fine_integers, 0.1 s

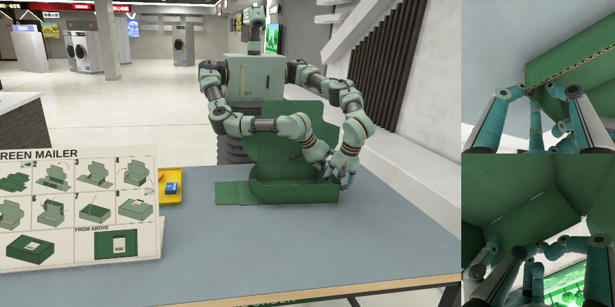R 552 166 85, -3 65 -76, -45 67 60, 18, tips 0 13 139, 16 9 108, -17 9 109. L 618 156 52, -22 -4 -97, -9 -99 7, 10, tips 0 13 147, 4 -11 143, -9 -11 141. Base. Camera 1437 -387 553, -90 18 -39, 19 98 2
55224,16598,8466,-6640,27460,10348,1785,0,1300,13865,1613,948,10848,-1659,940,10864,61793,15591,5182,30636,-1569,-3376,995,0,1259,14655,407,-1110,14271,-892,-1144,14145,0,0,0

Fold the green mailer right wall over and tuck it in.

54836,16656,6620,-6736,27617,10354,453,0,-300,14865,1653,957,10873,-1650,862,10936,61882,15543,5468,30631,-1550,-3365,0,0,-758,13516,-832,449,13167,-42,-70,13456,-3,-8,0
